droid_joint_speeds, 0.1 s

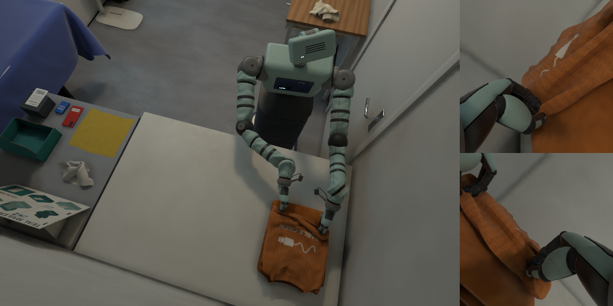R joints 80 14 -49 62 16 -72 88, 751 19 89, 55 -1 -84, 84 -1 55, 0, tips 11 33 105, 17 41 105, 3 41 106. L joints 74 17 5 51 32 -67 17, 800 197 77, 28 -4 -96, -95 13 -28, 3, tips 13 -34 102, 17 -49 104, 4 -51 103. Torso joints 157. Base. Camera 1067 -181 1315, -41 -6 -91, -17 99 1

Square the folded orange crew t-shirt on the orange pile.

[0.00, 0.00, 0.00, 0.00, 0.00, 0.00, 0.00, 1.00, 0.000, 0.000, 0.000, 0.000, 0.000, 0.000, 0.000, 0.000, 0.000, -0.12, -0.01, -0.04, 0.12, -0.08, 0.26, -0.05, 1.00, 0.000, 0.000, 0.000, 0.000, 0.000, 0.000, 0.000, 0.000, 0.000, 0.000, 0.000, 0.000, 0.00]
